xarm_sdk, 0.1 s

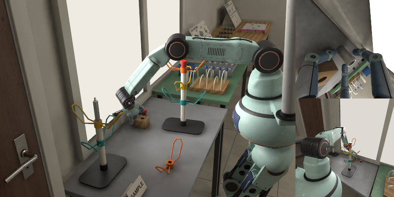R 612 -132 42, 2 -64 -77, 2 -77 64, 47, tips 0 -31 147, 27 16 147, -28 16 147. Base. Camera 249 1286 830, 18 -89 -43, -98 -18 -4
arm.set_servo_cartesian([612.2, -132.0, 42.1, 139.9, -0.1, 1.5])
arm.set_gripper_position(283)
arm.move_thumb(0.0, -31.4, 147.0)
arm.move_index(27.3, 16.1, 146.8)
arm.move_middle(-27.6, 16.1, 146.8)
base.move(0.0, 0.0, 0.0)

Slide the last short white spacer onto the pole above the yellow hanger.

arm.set_servo_cartesian([612.3, -132.0, 42.2, 139.9, -0.1, 1.5])
arm.set_gripper_position(199)
arm.move_thumb(0.0, -25.6, 147.0)
arm.move_index(22.4, 13.1, 146.8)
arm.move_middle(-20.2, 12.2, 146.8)
base.move(-0.1, 0.1, 0.0)
